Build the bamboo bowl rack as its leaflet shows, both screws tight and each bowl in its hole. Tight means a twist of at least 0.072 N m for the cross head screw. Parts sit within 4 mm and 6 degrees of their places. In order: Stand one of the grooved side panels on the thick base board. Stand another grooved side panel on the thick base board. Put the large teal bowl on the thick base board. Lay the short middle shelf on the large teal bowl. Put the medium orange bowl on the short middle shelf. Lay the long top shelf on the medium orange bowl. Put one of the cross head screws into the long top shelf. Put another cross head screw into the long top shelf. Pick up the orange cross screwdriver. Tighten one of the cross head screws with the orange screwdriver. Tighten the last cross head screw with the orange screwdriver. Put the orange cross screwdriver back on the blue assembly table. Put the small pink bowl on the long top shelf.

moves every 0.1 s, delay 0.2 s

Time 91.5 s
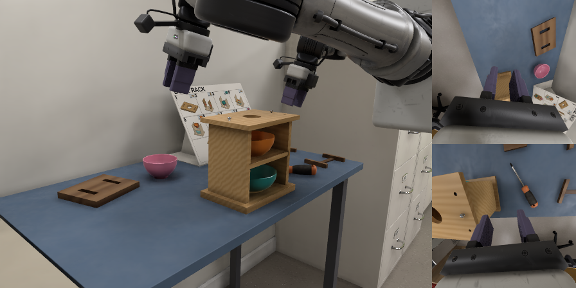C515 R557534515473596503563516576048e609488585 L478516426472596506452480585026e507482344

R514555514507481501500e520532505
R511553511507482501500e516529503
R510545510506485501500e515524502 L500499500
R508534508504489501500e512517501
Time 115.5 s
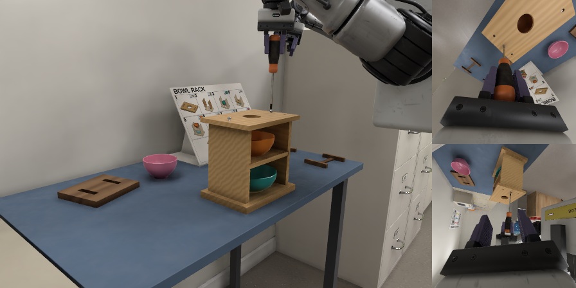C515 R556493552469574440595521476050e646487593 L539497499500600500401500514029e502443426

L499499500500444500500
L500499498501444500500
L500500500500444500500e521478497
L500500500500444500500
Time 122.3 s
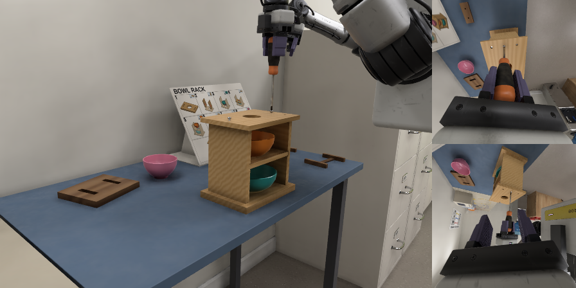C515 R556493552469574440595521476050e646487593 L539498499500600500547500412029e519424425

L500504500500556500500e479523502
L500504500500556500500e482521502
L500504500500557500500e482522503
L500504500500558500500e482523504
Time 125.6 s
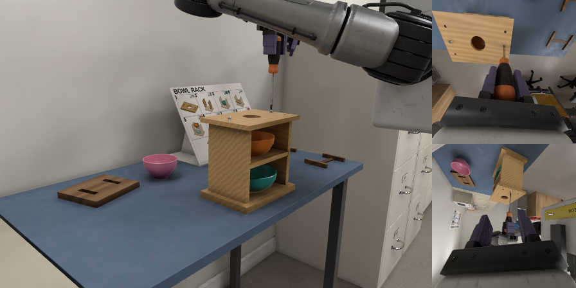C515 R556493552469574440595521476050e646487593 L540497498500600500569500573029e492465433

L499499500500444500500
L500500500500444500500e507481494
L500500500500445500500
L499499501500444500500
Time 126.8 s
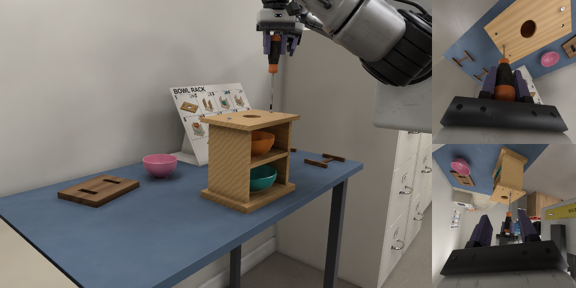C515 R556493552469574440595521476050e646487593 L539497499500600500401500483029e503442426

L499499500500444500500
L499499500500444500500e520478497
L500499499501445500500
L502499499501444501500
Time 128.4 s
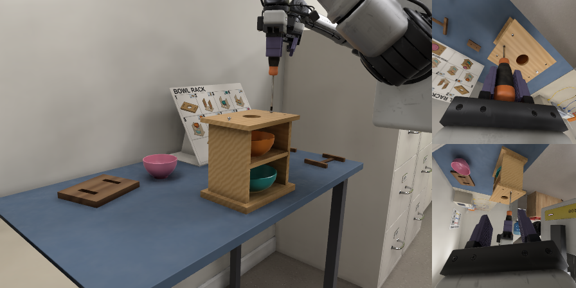C515 R556494552469574440595521476050e646487593 L539499499500600500461500408029e509434425

L501504500500557501500e485522505
L501504500500557501500e486521505
L499504500500557500500e487521505
L499504500500557500500e488521504
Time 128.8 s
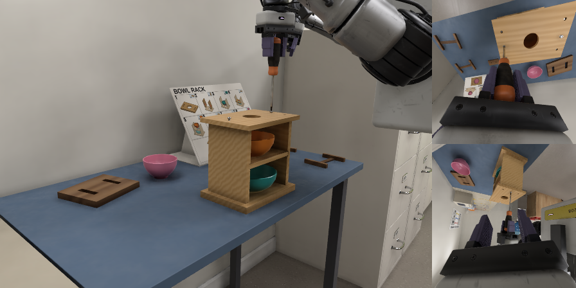C515 R556494552469574440595521476050e646487593 L540499499500600500406500466029e502443427

L499504500500557500500e490521505
L500504500500557501500e490521505
L500504500500557501500e491520505
L500504500500557501500e493516504
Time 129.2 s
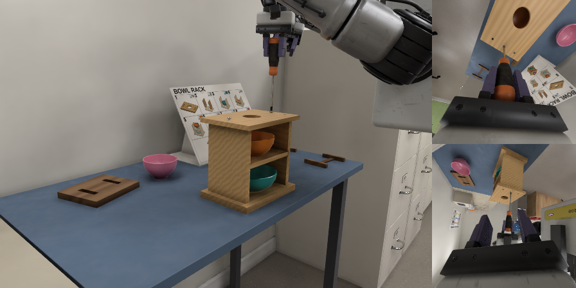C515 R556494552469574440595521476050e646487593 L540499499500600500407500537029e497451429

L499504500500557500500e495513503
L498504499501557500500e494514502
L498504499501557500500e494517504
L500504501500557501500e494518506
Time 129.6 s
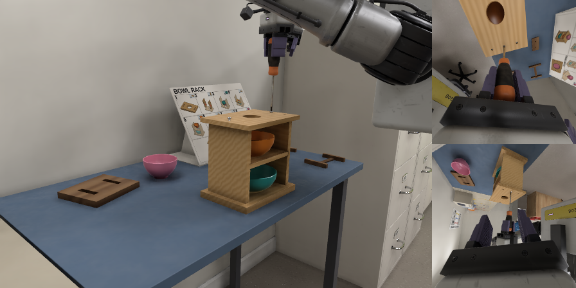C515 R556494552469574440595521476050e646487593 L540499499500600500465500594029e495457431

L500504501500556501500e495518507
L499504500501557500500e495519505
L499504499501557500500e495519504
L500504499501553501500e496517505
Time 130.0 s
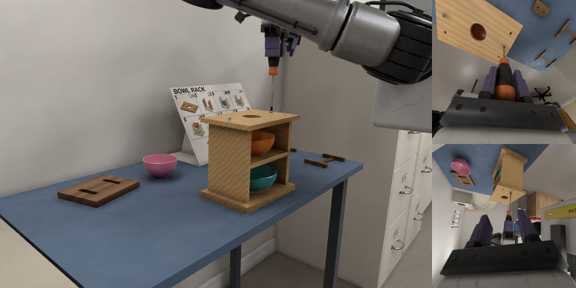C515 R556494552469574440595521476050e646487593 L540499499500600499554501584029e493464433

L501504501500534501500
hold
L499504500500503500500
hold
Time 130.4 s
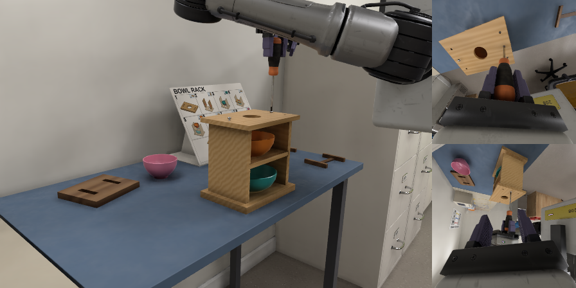C515 R556493552469574440595521476050e646487593 L540499498500600500595500530029e491469435

hold
L500499500
L499495501500496500500
L499494499501477500500
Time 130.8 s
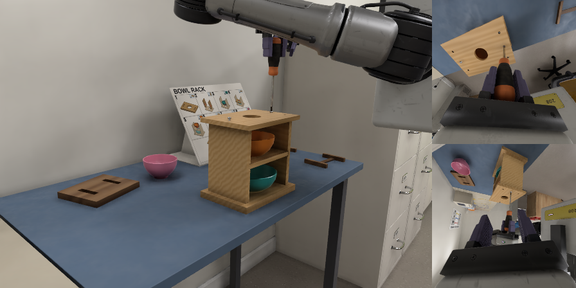C515 R556494552469574440595521476050e646487593 L540499498500600500596500528029e491470435

L499497499501457500500e503486494
L500499500500447500500
L501499501500444500500e505482495
L500500501500444500500
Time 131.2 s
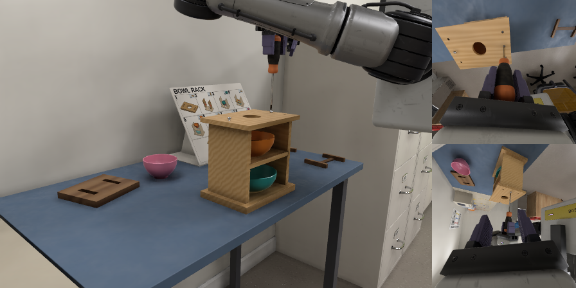C515 R556494552469574440595521476050e646487593 L539497498500600501587500549029e492466433

L500500500500444500500e505482493
L500500500500444500500
L500499500500444500500e507481494
L500499501500444500500
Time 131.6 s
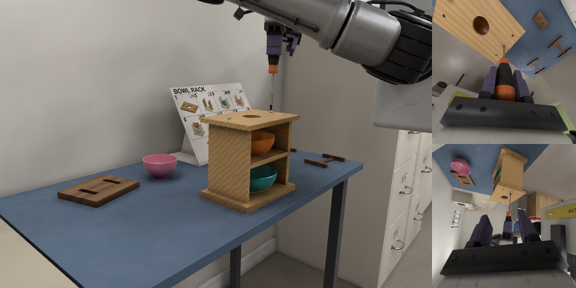C515 R556493552469574440595521476050e646487593 L540498498500600500513500599029e494459431

L499499501500444500500e508481494
L500500500500444500500
L500500499501444500500e510481493
L500500499501444500500
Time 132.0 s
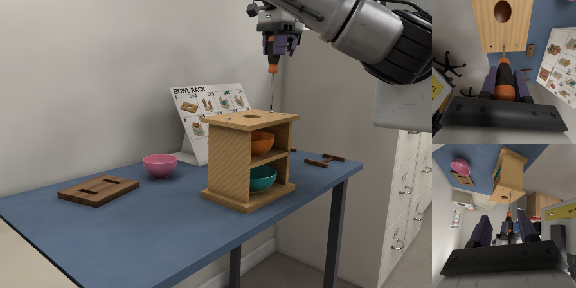C515 R556494552469574440595521476050e646487593 L539497499500600500436500577029e497451429

L500499500500445500500e512480495
L500499500500445500500
L500499500500444500500e514479496
L500500500500444500500
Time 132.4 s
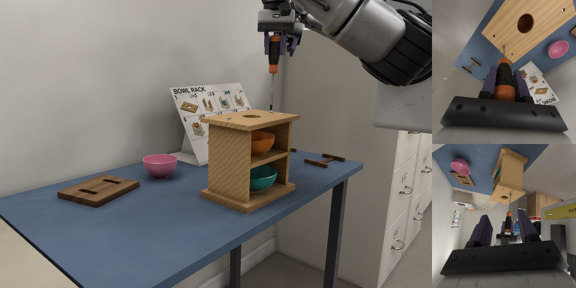C515 R556494552469574440595521476050e646487593 L539498498500600500400500505029e502443426

L500500501500444500500e517479497
L500500501500444500500
L500499499501444500500e520478496
L500499498501444500500
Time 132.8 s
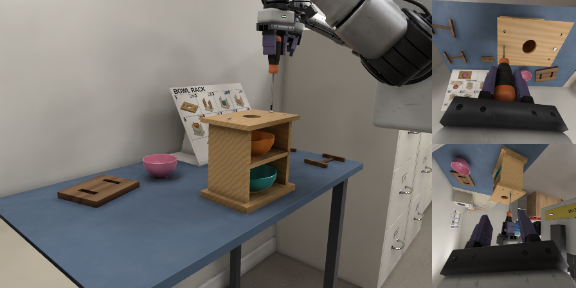C515 R556494552469574440595521476050e646487593 L539498499500600500429500429029e508435425

L499499500500444500500e523478498
L500500500500445500500e516486501
L500500501500449500500
L500505500500467500500
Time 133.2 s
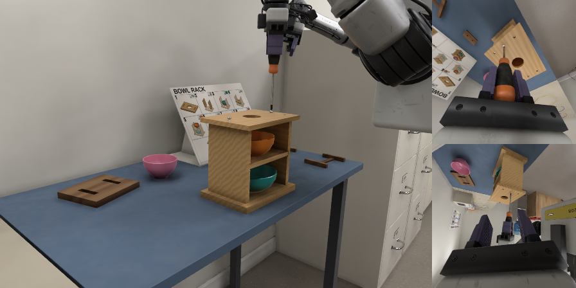C515 R556494552469574440595521476050e646487593 L539498498500600500505500400029e517426424

L500508500500491500500
L500506500500521500500
L499505500500545500500
L500505500500555500500e475523500
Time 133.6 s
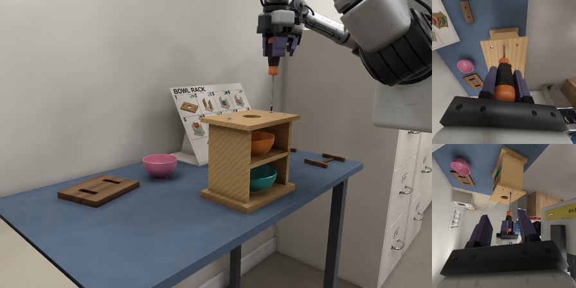C515 R556494552469574440595521476050e646487593 L539499499500600500550500414029e520423425

L500504500500557500500e478522501
L500504500500557500500e479522502
L500504500500557500500e480523502
L499504500500557500500e481523503
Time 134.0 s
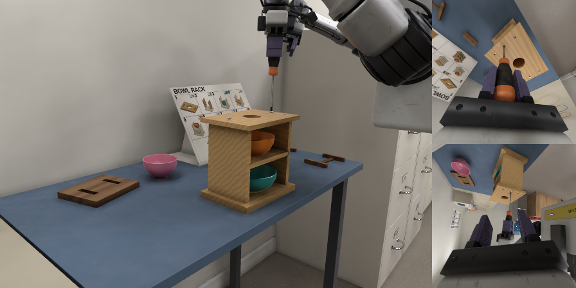C515 R556494552469574440595521476050e646487593 L539499499500600500481500402029e511431425

L499504500500557500500e483523504
L500504500500557500500e484522504
L501504500500557501500e486522504
L501504500500557501500e487521505
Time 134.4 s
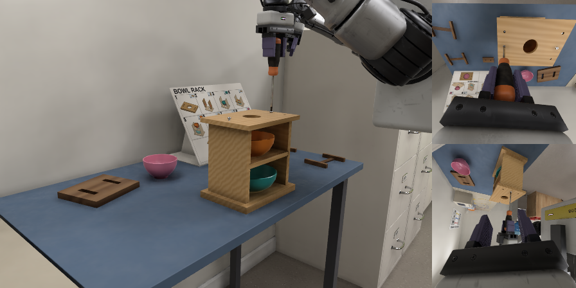C515 R556493552469574440595521476050e646487593 L539499499500600500415500448029e504440426

L499504500500557500500e488521504
L499504500500557500500e489520504
L498504500500557500500e490521505
L500504500500557501500e490521505
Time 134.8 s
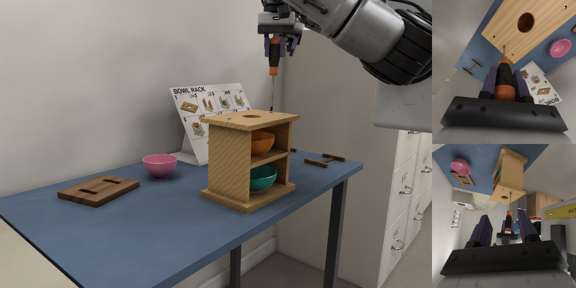C515 R556493552469574440595521476050e646487593 L540499499500600500404500528029e499448428

L500504499501557501500e491520505
L500504499501557501500e494513502
L498504500500557500500e495512502
L498504500500557500500e495516505
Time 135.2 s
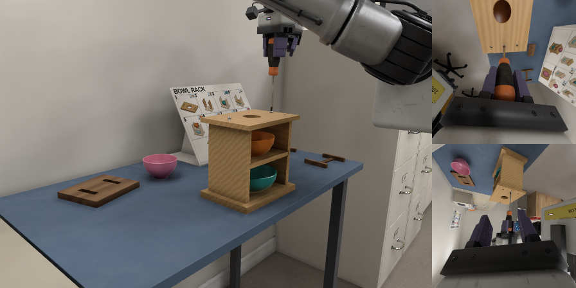C515 R556493552469574440595521476050e646487593 L540499498500600500456500590029e495456430

L500504501500557501500e494518505
L500504499501557501500e495518506
L499504500501557500500e495518505
L499504501500557500500
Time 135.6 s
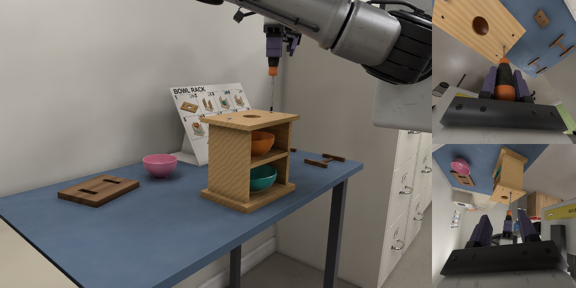C515 R556494552469574440595521476050e646487593 L540499498500600500536500593029e493461432

L500504500500553501500
L499504500501534500500
hold
L499504500500503500500
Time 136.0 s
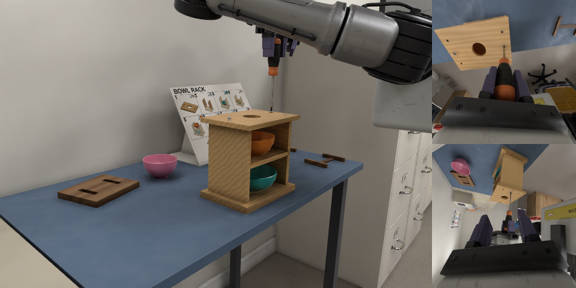C515 R556494552469574440595521476050e646487593 L540499498500600500592500539029e492468434

hold
hold
L500499500
L501495499501497501500
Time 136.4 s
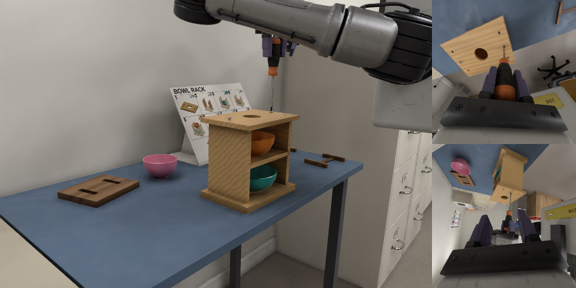C515 R556494552469574440595521476050e646487593 L539499498500600500596500528029e491470435

L501494499501477501500e503488497
L499497501500456500500e504483495
L498499501500446499500
L500499500500444500500
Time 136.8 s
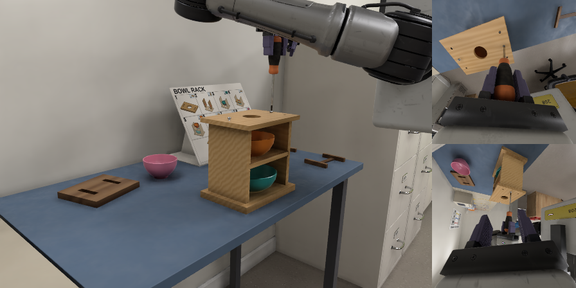C515 R556494552469574440595521476050e646487593 L540498498499600500591500541029e492468434

L500499500500445500500e505482494
L500500500500445500500
L499500500500444500500e507481493
L500500500500444500500
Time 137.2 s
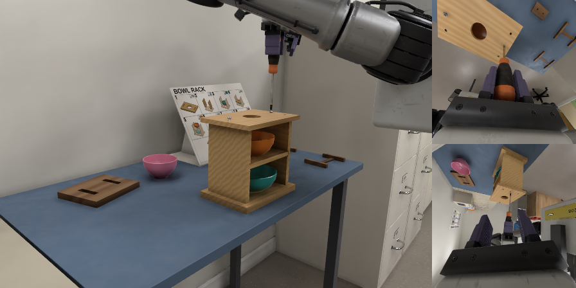C515 R556493552469574440595521476050e646487593 L540498498500600500533500594029e493461432

L500499501500444500500
L500499501500445500500e508481495
L500500500500444500500
L500500500500444500500e510480494
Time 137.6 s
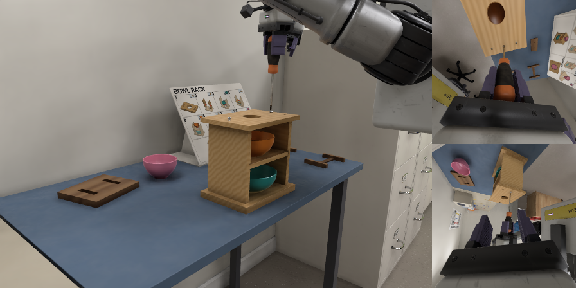C515 R556494552469574440595521476050e646487593 L539498499500600500453500588029e496453429

L500500500500444500500
L499499500500444500500e512480494
L499499500500444500500
L500499500500445500500e514479496
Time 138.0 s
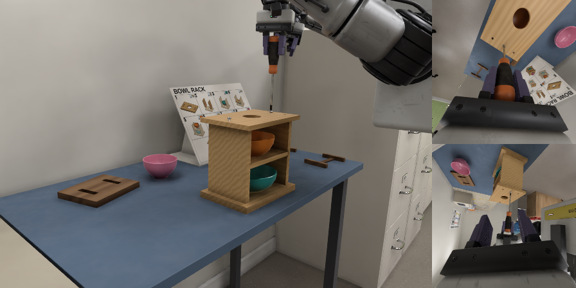C515 R556494552469574440595521476050e646487593 L539498499500600500406500535029e501445427

L500500500500445500500
L501500500500444501500e518478496
L500500499500444500500
L500499500500445500500e520478497
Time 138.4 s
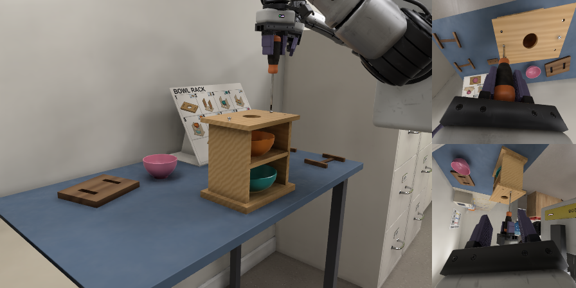C515 R556493552469574440595521476050e646487593 L539498499500600500416500446029e506436425

L499499500500445500500
L501499500500444501500
L500500500500444500500e517486499
L500500499501448500500
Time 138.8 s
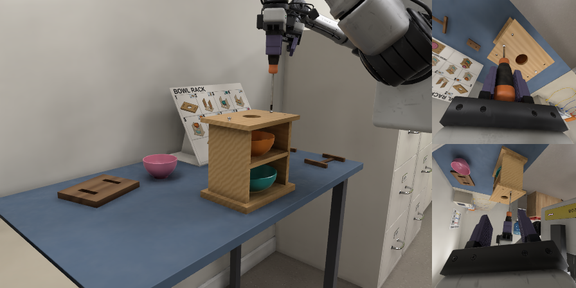C515 R556493552469574440595521476050e646487593 L539498499500600500473500404029e515427424

L500504498501467500500
L500508500500492500500
L500507501499522500500
L501505500500544501500
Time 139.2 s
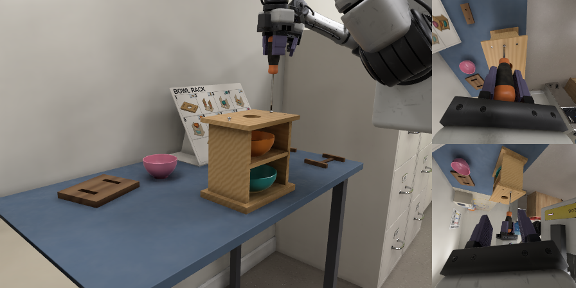C515 R556494552469574440595521476050e646487593 L539498498500600501550501414029e522422424

L500505500500554500500
L500504500500557500500e475523502
L500504500500557500500e478522502
L500504500500557500500e480522502
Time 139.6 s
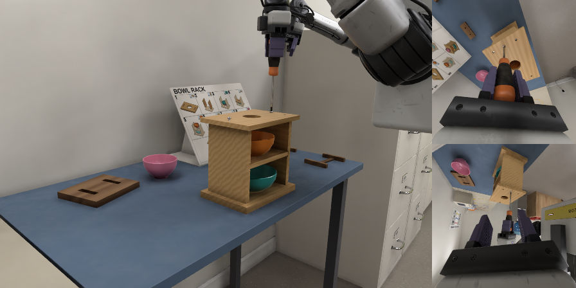C515 R556494552469574440595521476050e646487593 L540499498499600500512500401029e514428425

L499504499500557500500e481524503
L499504499500557500500e483523504
L499504500500557500500e484523505
L499504501499557500500e486522506
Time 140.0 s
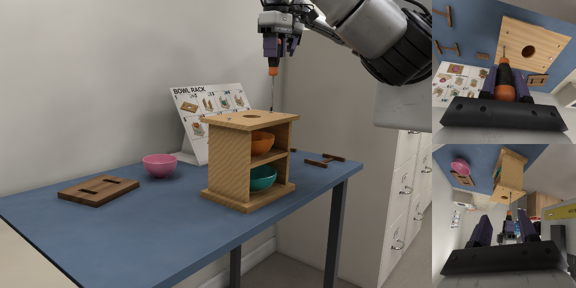C515 R556494552469574440595521476050e646487593 L539499498500600500428500431029e506437425

L500504500500557501500e488521506
L501504500500557501500e488521505
L500504500500557501500e489521505
L499504500500557500500e490521505
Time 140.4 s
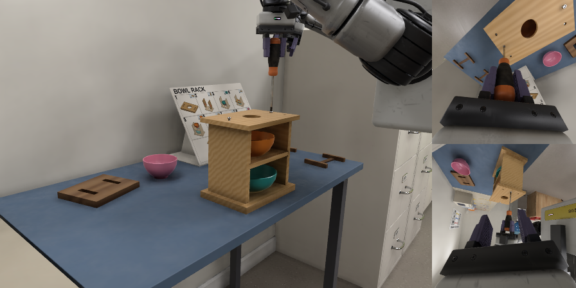C515 R556494552469574440595521476050e646487593 L539499499500600500400500497029e500446427

L499504500500557500500e490521505
L499504500500557500500e491520505
L500504500500557501500e494514504
L500504499501557501500e495512503
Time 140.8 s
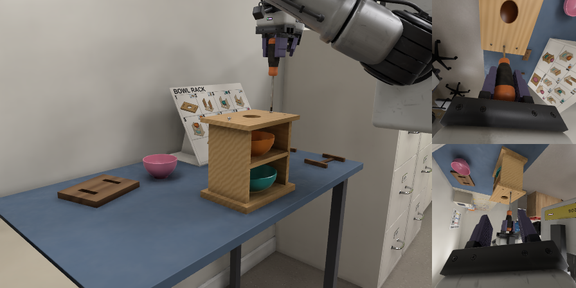C515 R556493552469574440595521476050e646487593 L540499499500600500438500578029e496454429

L499504499501557500500e494515503
L498503500500557500500e494518505
L500503500500557501500
L500503501500557501500
